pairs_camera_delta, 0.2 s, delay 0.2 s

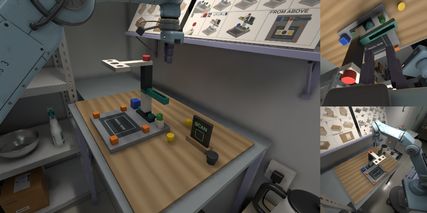R 24 -168 555, -5 90 44, 30 44 -85, 19. Camera 392, 5 -89 -44

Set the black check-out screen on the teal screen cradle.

position x=+46 y=+61 z=-22 rotation rx=+1.9 ry=-35.4 rz=-17.7
